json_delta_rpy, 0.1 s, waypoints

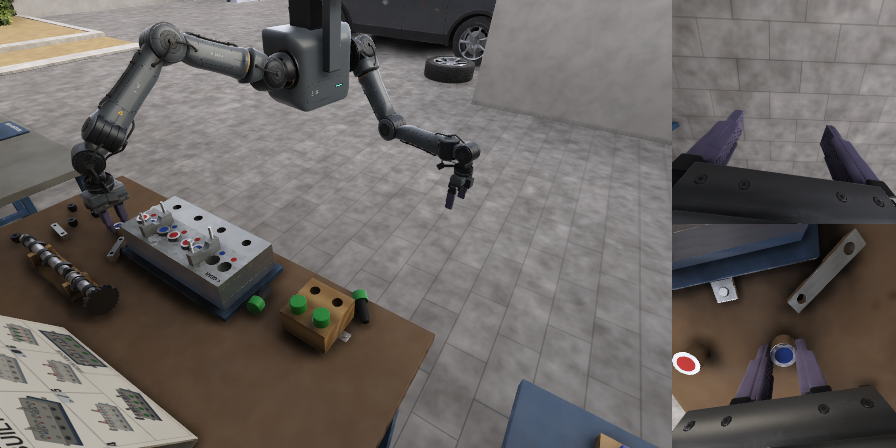R 55 -841 889, 0 0 -100, 14 -99 0, 29. L 615 183 732, 0 0 -100, 0 100 0, 94. Base. Camera 1057 -1025 1526, -53 59 -61, 74 67 1

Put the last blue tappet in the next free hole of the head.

{"right": {"position": {"x": 0.0, "y": 0.3, "z": 0.4}, "rotation": {"roll": 0.1, "pitch": -0.1, "yaw": 0.4}, "grip": 0.00}, "left": {"position": {"x": 0.0, "y": 0.0, "z": 0.8}}}
